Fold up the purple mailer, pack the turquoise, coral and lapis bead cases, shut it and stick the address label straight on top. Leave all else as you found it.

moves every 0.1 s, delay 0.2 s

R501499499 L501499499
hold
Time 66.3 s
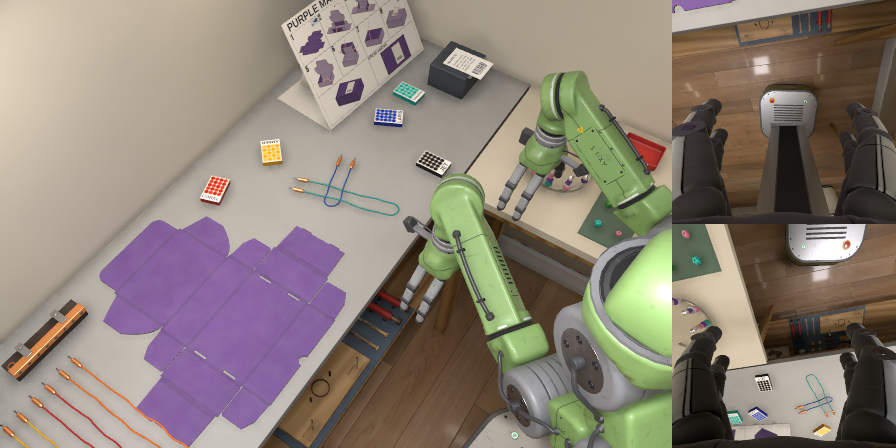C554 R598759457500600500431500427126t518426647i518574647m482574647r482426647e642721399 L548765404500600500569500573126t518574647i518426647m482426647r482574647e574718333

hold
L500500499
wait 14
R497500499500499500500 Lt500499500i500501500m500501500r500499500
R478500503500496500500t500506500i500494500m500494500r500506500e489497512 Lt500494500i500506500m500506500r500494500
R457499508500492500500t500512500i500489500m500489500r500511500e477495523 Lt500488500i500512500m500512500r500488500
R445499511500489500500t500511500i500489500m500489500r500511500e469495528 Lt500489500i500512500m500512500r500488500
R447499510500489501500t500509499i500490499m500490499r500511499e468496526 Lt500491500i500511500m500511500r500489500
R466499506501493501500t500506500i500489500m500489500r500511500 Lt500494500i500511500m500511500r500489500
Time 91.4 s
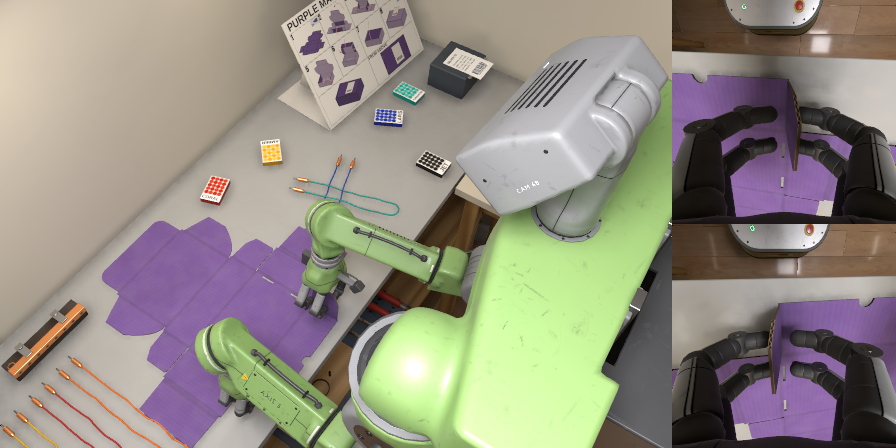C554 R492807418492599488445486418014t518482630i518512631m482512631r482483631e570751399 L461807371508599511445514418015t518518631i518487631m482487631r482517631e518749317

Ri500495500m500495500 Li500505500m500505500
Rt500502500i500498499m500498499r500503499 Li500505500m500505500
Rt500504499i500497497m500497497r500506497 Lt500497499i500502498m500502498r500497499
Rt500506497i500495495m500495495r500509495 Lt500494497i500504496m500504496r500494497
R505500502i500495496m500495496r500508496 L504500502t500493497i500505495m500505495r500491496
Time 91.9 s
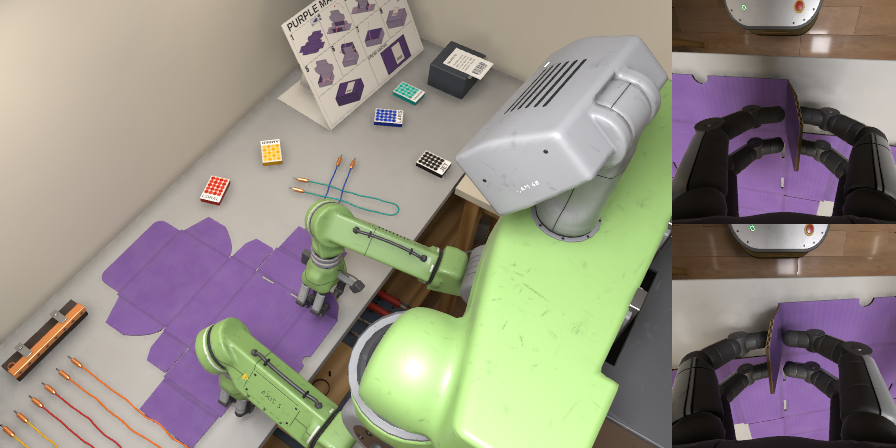C554 R492807418492599488445486418007t518483630i518506630m482506630r482483631e570751399 L461807371508599511445514418008t518518631i518494631m482494631r482518630e518749317

R509500504t500505499i500494498m500494498r500508497 L509500505r500493497
R513500507 L513500507t500496499i500505498m500505498r500494498
R515499508 L514499508
R515500509 L515499509
R515500508i500495497m500495497 L515499509
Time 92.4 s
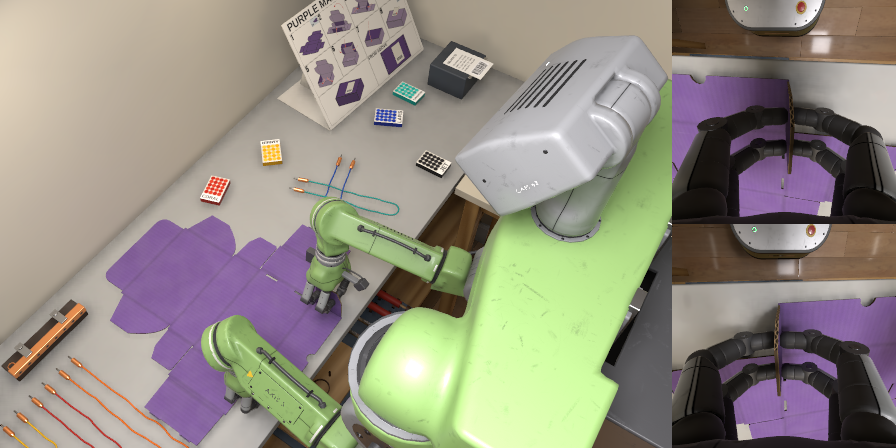C554 R496807420492599488445485418000t518488629i518503629m482503628r482488629e573751398 L465808373508599511445514418000t518512629i518497628m482497628r482512628e519749316

R513500507t500503498 L513500508
R511500506 L510500506
R506499504 L506499504
R503499501 L503499501
hold
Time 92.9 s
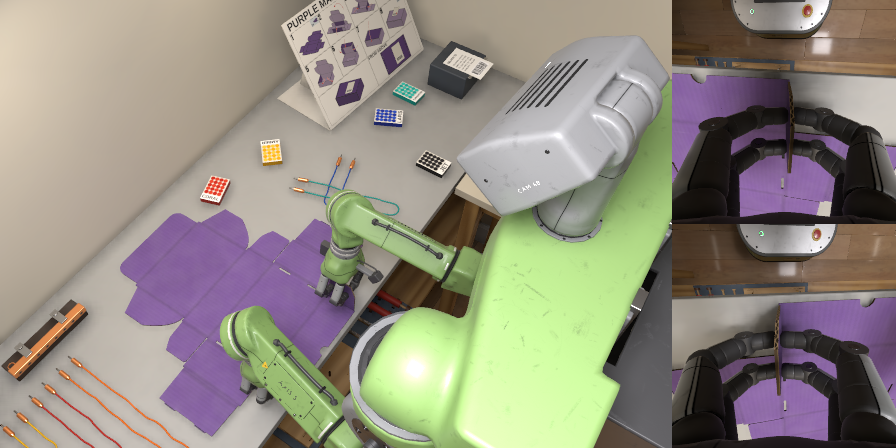C554 R502808424491599488445485418000t518488629i518503629m482503629r482488630e576751396 L471808377508599511445514418000t518512629i518497628m482497628r482512629e520748316

hold
Rt500502499i500496498m500496498r500505498 Li500504498m500504498r500496499
Rt500501499i500499499m500499499r500502499 L500499500500501500500t500499499i500501499m500501499r500499499
Rt500499500i500501500m500501500r500499500 Lt500501500i500499500m500499500r500501500
Rt500499500r500499500 Lt500502500r500501500
Rt500498500i500502500m500502500r500498500 L501500499t500502500i500498500m500498500r500502500
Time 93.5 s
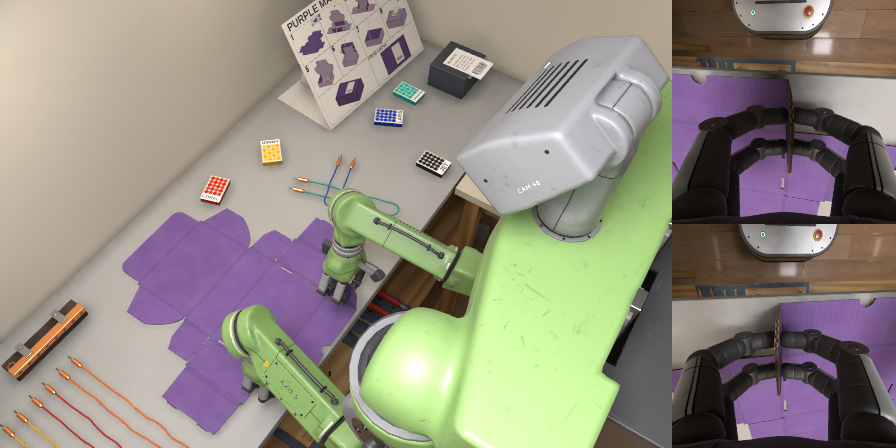C554 R502807424492599488445486418000t518487629i518504629m482504629r482487630e576751396 L471808377508599511444514418000t518513629i518496628m482497628r482513629e520748316

Rt500497500i500503500m500503500r500498500 Lt500502500i500497500m500497500r500502500
Rt500494501i500508501m500508501r500494500 Lt500505500i500492501m500492501r500506500
Rt500495500i500512501m500512501r500492500 Li500488501m500488501r500508500
Rt500496500i500510501m500510501r500493500 L501499500t500503501m500490502r500508501
Rt500499500i500507501m500507501 Lt500501501i500493501m500493501r500504501
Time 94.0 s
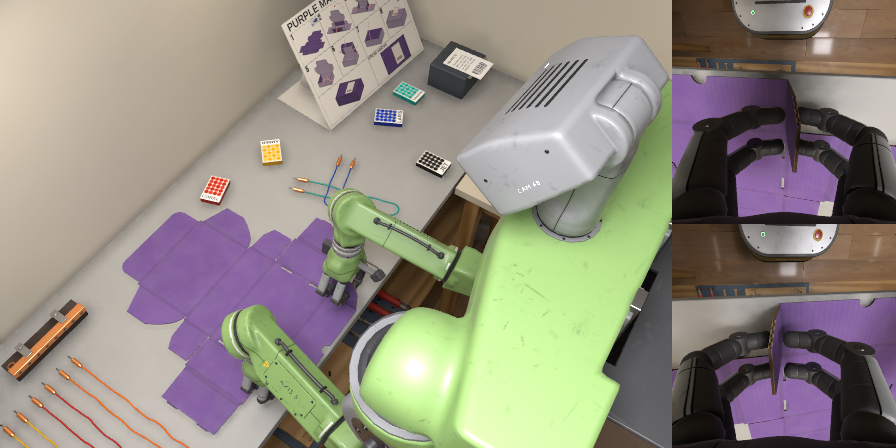C554 R502807424492599488445486418014t518481630i518511629m482511629r482481630e576751396 L471808377508599511444514418014t518519630i518489629m482489629r482519629e520748316

Rt500500501r500501500 Lt500501501r500499501
Rr500503501 Lr500496501
Rr500504500 Lr500495500
Rr500503500 Lt500499500
R501498499r500503500 L501498500501500500500
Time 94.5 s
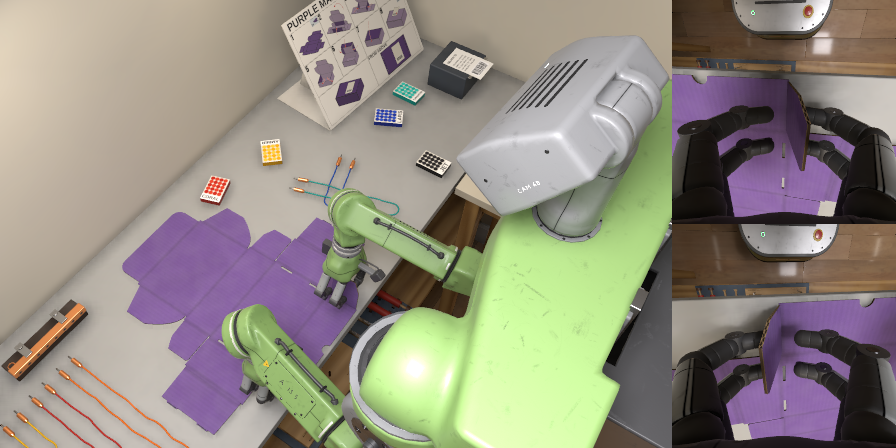C554 R502807424492599488445486418022t518480631i518518630m482518630r482480631e576751396 L471808377508599511444514418023t518521631i518482630m482482630r482520631e520748316

R502491500497500502500 L503491500503499498500t500498500r500498500e502502498
R503484501495499504500t500501499 L505484501506499496500r500498500
R502483500495499503500t500502499r500502499 L505483501
R500485498t500502500r500502499 L504486502502500499500r500498499
R496491492 L506491507r500498499
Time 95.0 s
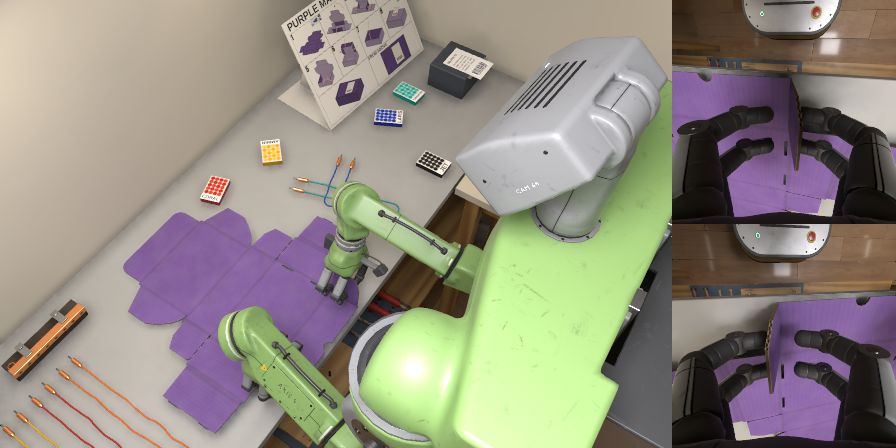C554 R503802424488598483446479418021t518481630i518518630m482518630r482481631e577750396 L472803378511598517446521419021t518519631i518482630m482482630r482519631e521748315

R492496487 L509496512
R490501484r500502499 L511501515
R490503484 L511503515t500499499r500498499
R492508486 L510508513
R494513489r500501500 L508512510
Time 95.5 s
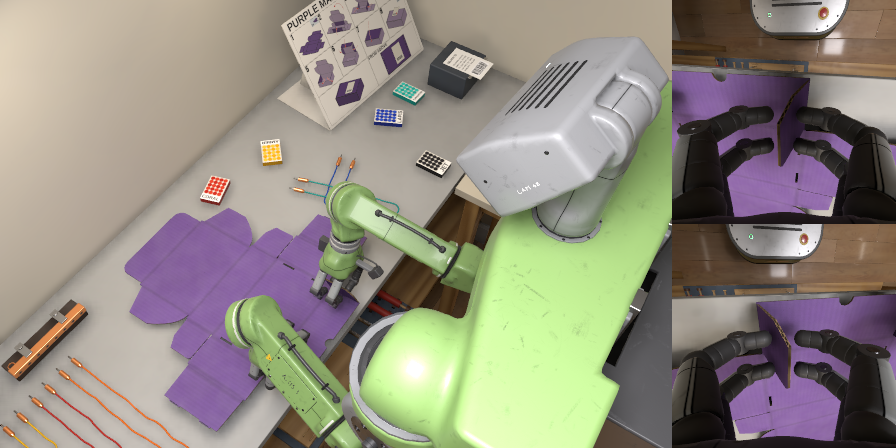C554 R499801418489598483446479418020t518482631i518518630m482518630r482483630e575749397 L476801384511598517446521419020t518519631i518482630m482482630r482518631e520748316

R495515491r500500501 L506515507
R496514493 L505515506
R498515495r500499500 L504515504
R499515496r500499500 L503515502r500501501
R500513498 L502513501
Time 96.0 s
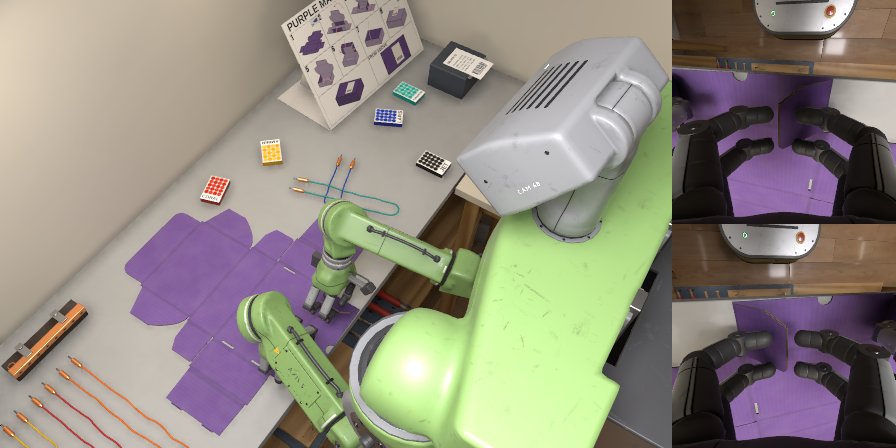C554 R496808414489598482446479418020t518482631i518518630m482518630r482483630e575751397 L479808388512598517446521419020t518518630i518482630m482482630r482516630e520749317

R500511498 L501511500
R500509499 L501510499t500501501m500501500r500502502
R500508499 L501509499r500503502
Li500503499m500503499
Ri500498499 Lm500503499
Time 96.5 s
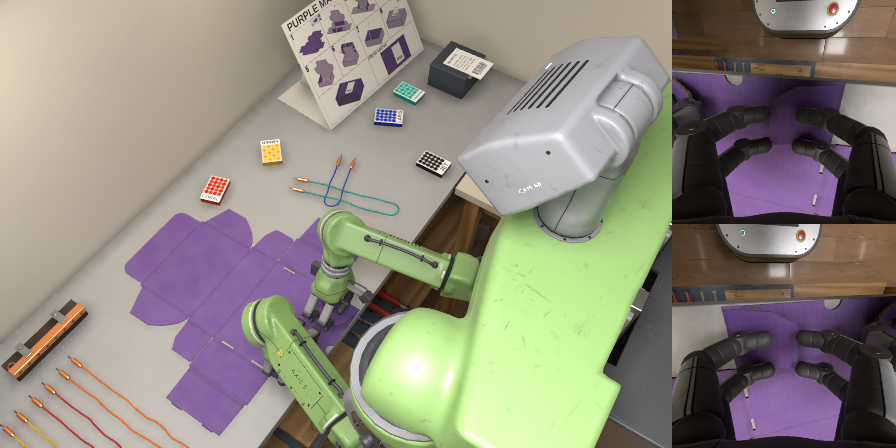C554 R496814413489598482446479418021t518483630i518519631m482519631r482483630e575752397 L480814389511598517446521419022t518518630i518480631m482480631r482516630e519751317

Ri500499500 Lr500503501
Rt500499500 L500500499m500500501
R501495500 L500496499t500501501i500499500m500499500
R502474502e500499500 L500474498r500502501
R503451505e498492501 L497451498e500494499
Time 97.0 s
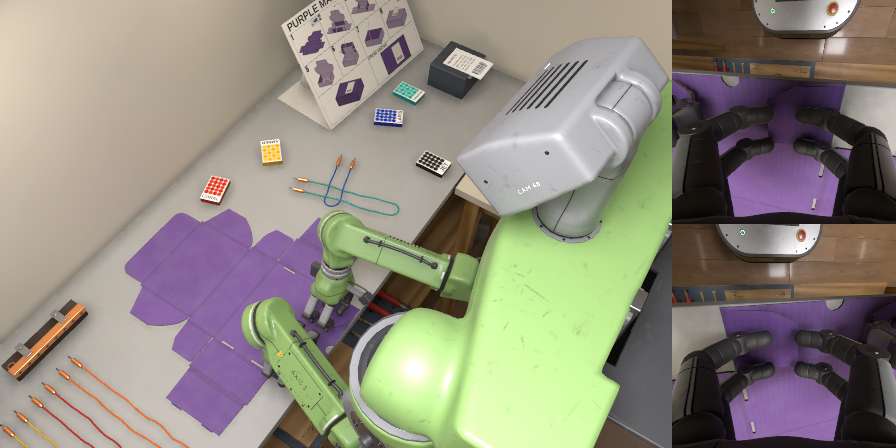C554 R496814414489598483446479418020t518482630i518518631m482518630r482482630e575752397 L479814389511598517446521419020t518518631i518482630m482482631r482518631e520751317

R501447517 L486447495r500499500
R498458531 L471457491t500499499
R492474547 L455474490
R485486556 L443486492
R475496559 L436496500
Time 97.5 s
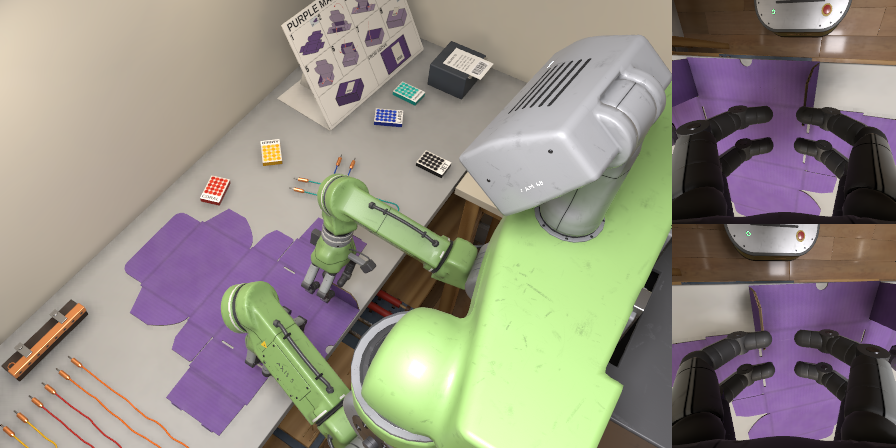C554 R495793425488598482446479418020t518482630i518518631m482518630r482482630e569747401 L469793385511598518446521419021t518518631i518482630m482482630r482518631e515746321

R468502557 L435501508
R464503555 L435504512
R463504553 L437505513
R465509548 L442508513
R470516541 L451515512
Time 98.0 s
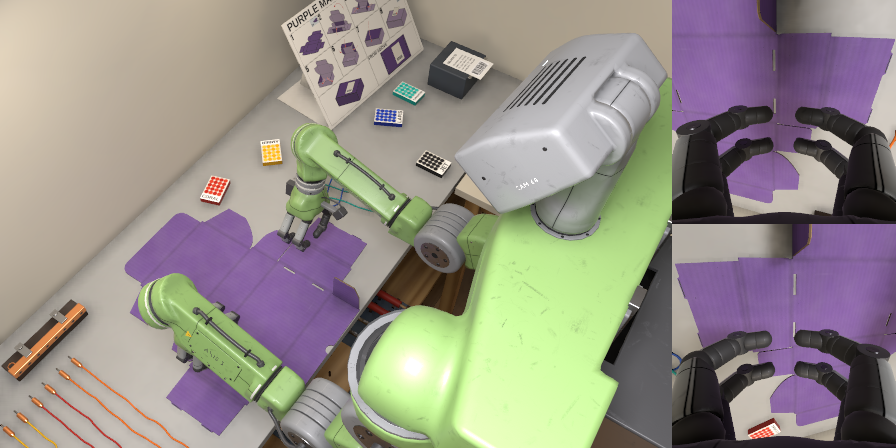C554 R479794455489598481446478419020t518482630i518518631m482518630r482482630e547741419 L436794389513598517446521419020t518518630i518482630m482482630r482518631e491741335

R480530526 L469530508
R490541511e489506509 L486541504e490500505
R498542500e497508501 L499542501e495508504
R500533497e498508500 L503533501e499506502
R500523497 L503523501
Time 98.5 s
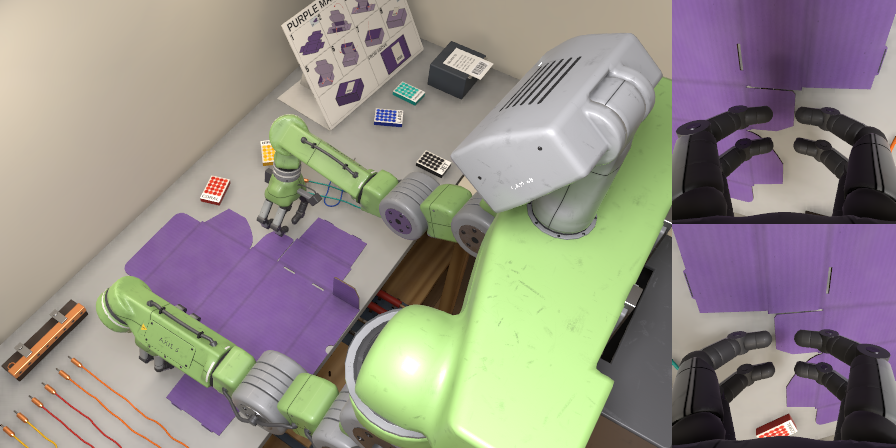C554 R470809467489598481446478419020t518482630i518518631m482518630r482482630e536739429 L421809393513598517446521419020t518518630i518482630m482482630r482518631e478738341

R500517498 L502516501
R500509499 L501509501
L501504500
Rt500500501 Lt500501501
Rr500499501
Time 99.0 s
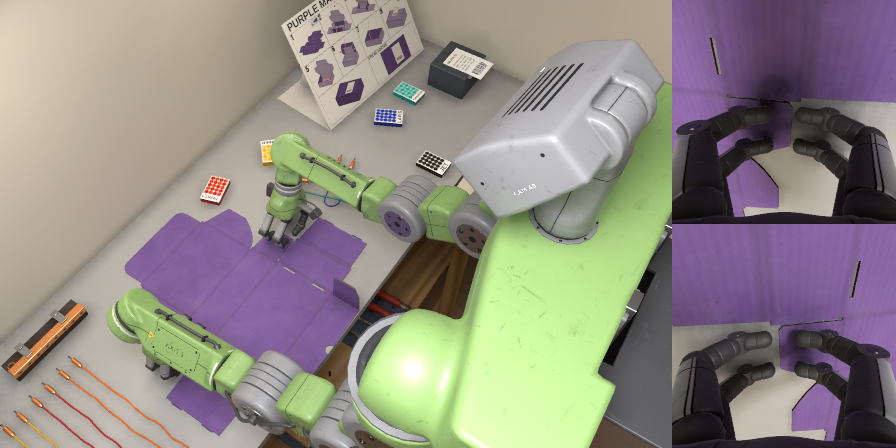C554 R470816466488598483446479418020t518482630i518518631m482518630r482483630e536740430 L421816393511598517446521419020t518517630i518482630m482482630r482517630e478739342

R500501498 L502502500
R499501496 L503502502
R497502493 L505502505r500501501
R496502492r500499501 L506502507
R497501491t500499501 L507502507r500501501
R499498494 L506499504t500501501
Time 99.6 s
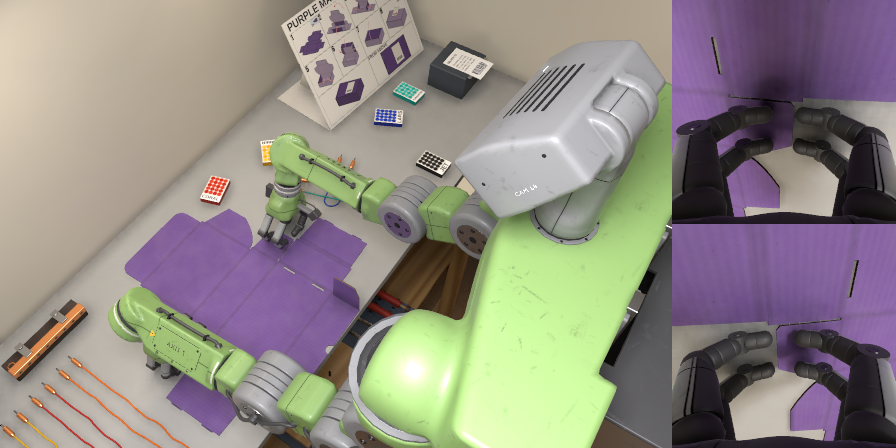C554 R468816465489598483446479418020t518482630i518518631m482518630r482482630e535740429 L422816394511598517446520419021t518518630i518482630m482482630r482518630e478739342

R499496495t500501501 L505497503t500499501r500499501
R499493496t500503500 L504494502t500497499i500502499m500502499r500496498
R499489496t500504499r500504499 L504490502t500494497i500506498m500506498r500492496
R499486495t500505498r500505498 L504485504t500493496i500506497m500507497r500491495
R497484493t500506497 L506484506i500505498m500505498
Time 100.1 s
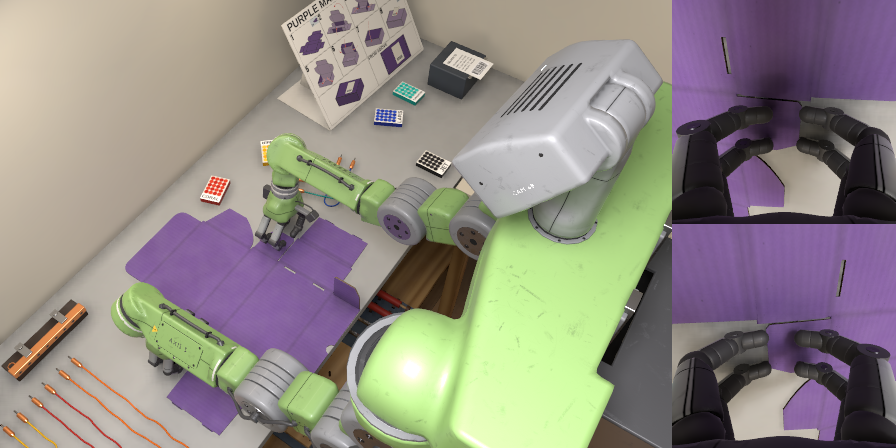C554 R468814464489598483446479418024t518478633i518518631m482518630r482478633e536740428 L422815395511598517446520419023t518521632i518482630m482482630r482521632e479739342

R495484490t500507497r500506497 L507483509t500495498i500502499m500502499r500493497
R493484488r500507497e497496498 L509485510t500496499i500500501m500499500r500495498e502500504
R492486486t500505498i500499500m500499500r500505498e497498495 L510486512t500497500i500498501m500498501r500496499
R491488484t500504498i500496498m500496498r500506497 L511489514t500499500i500497501m500497501r500498500
R490491483i500494497m500495498r500505498 L511491515t500500501i500497501r500499501
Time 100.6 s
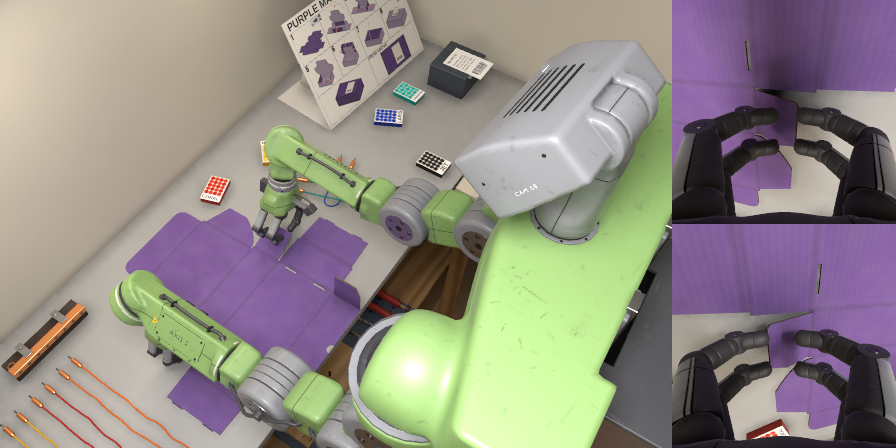C554 R466806462489598483446480418022t518480631i518518631m482518630r482480631e535739426 L424806398511598517446520419015t518518629i518487628m482487628r482518629e481738343

R490493482m500495498r500505499 L512493515t500499501m500498501r500499501
R490496482t500502501r500504500 L512495516t500500502m500498501
R490497482 L513497517500500499500i500499501r500500502
R490499482t500499502i500502501m500501500r500501501 L513500517i500499501
R490501482m500502501r500498502 L513502516m500499501
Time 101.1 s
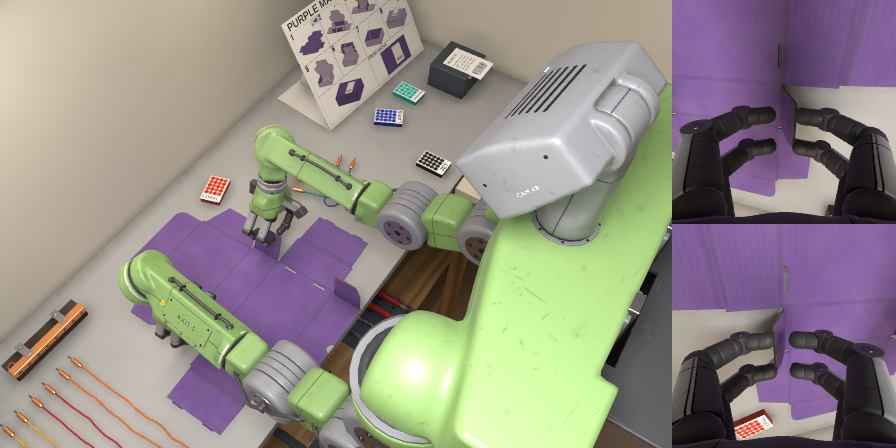C554 R461800454488598483446479418010t518486627i518512628m482513628r482486627e534738423 L429800405511598517446520418016t518516628i518484629m482484629r482516628e482736346

R490503483t500497502i500503502m500503501 L513505516
R491505483i500503501m500503501r500497502 L513508515i500499500
R493510486t500497502 L511512512m500499500
R494515488i500502501m500502501r500497502 L509517509
R495517490t500497502i500502501m500502501r500496502 L506517508t500502502i500499501r500503502
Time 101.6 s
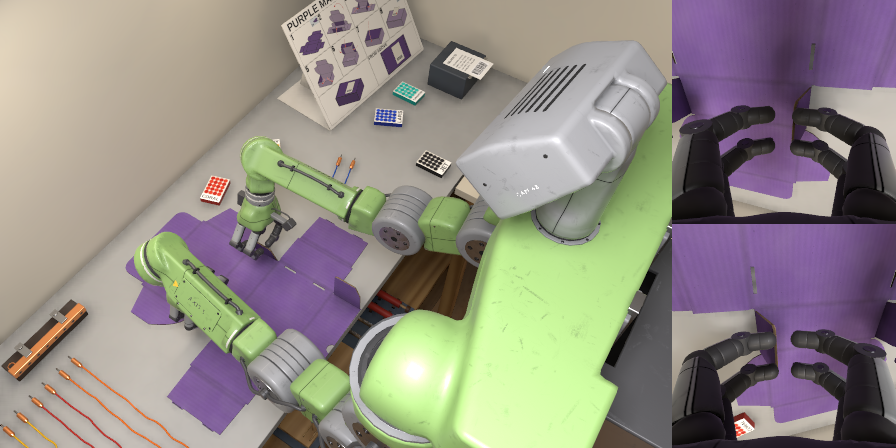C554 R456801446488598483446479418014t518485628i518515630m482515629r482486628e531738420 L434800413511598517446520418016t518515628i518483630m482483630r482514628e484736350

R496515492i500502501m500502501r500497502 L506514507
R498514494r500497502 L506514504t500501500r500502501
R499513496 L504514502r500501500
R500512497 L502512501
R501512498 L501512500i500500499
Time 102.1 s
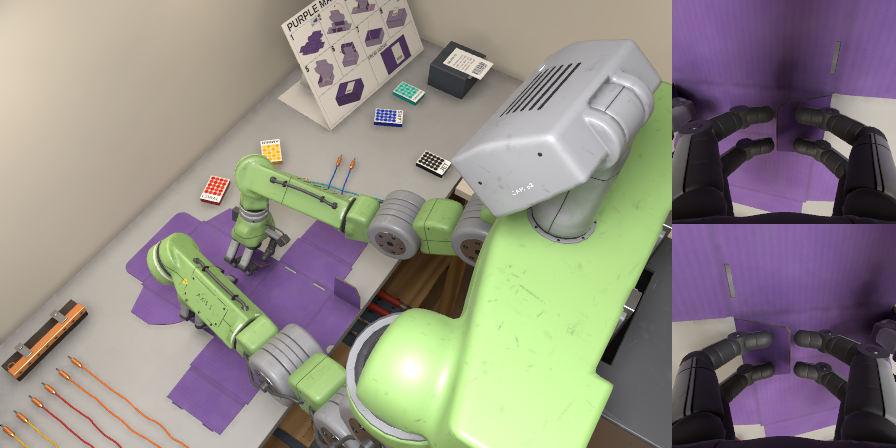C554 R454809443489598482446479418020t518482631i518518630m482518630r482482631e530739419 L437809417512598517446521418020t518518631i518482631m482482630r482518631e484737352

R501510499 L501510499m500501500r500501501
R501508499 L501508498
Rr500499500 L500505498t500501501i500503498
R501501500i500498499 Lm500503499r500501501
Li500503499
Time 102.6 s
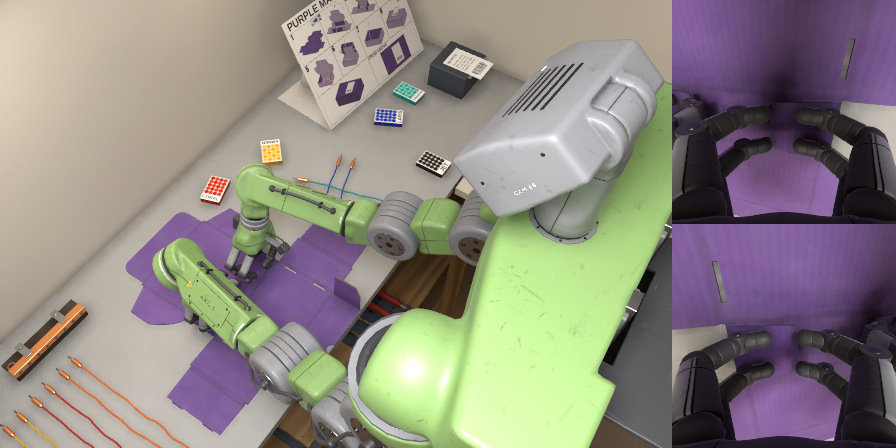C554 R454814442489598482446479418021t518482631i518519631m482519631r482482631e529740419 L437814418511598517446521419022t518518630i518480631m482480631r482518630e484737353

Li500500501m500501500
R501495499 L501496498r500501501
R501475500 L500476498
R503454502r500500501 L499454496r500501501
R511448508r500501500 L497447487
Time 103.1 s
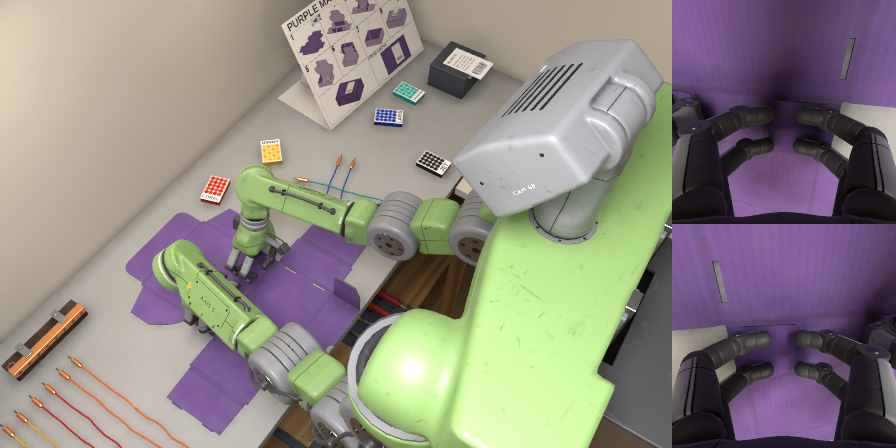C554 R454813442489598482446479418020t518482631i518518630m482518631r482481631e530739419 L437813417512598517446521418020t518518631i518482631m482482631r482518631e484737352

R522456514 L496456474r500500499
R535472522 L493471460e502502479
R545485529e524507507 L490484448e504507473
R552498530e529513505 L492497441e508511469
R554505527 L496505439e512514469
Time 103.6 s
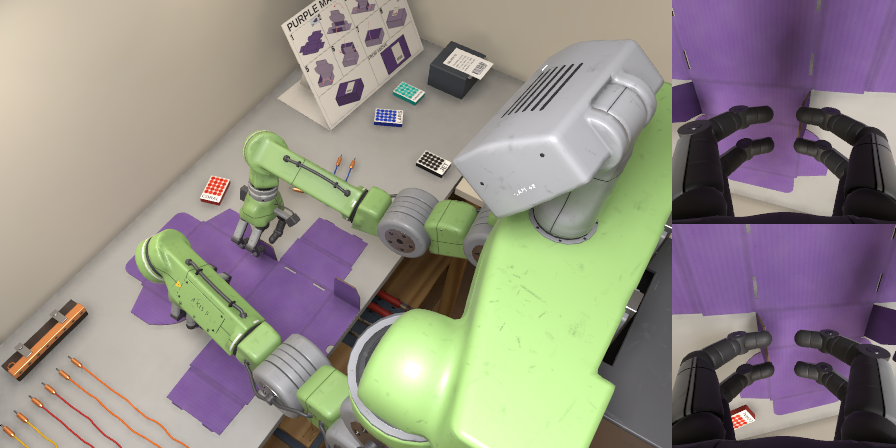C554 R464793449488598483446479418020t518482631i518518630m482518630r482482631e539739420 L434793405511598518446521418021t518518631i518482631m482482631r482518630e487737342

R556508524 L499509439
R556511523 L501512439
R553515522 L501515443
R547521520 L500520449
R532529516 L497529464
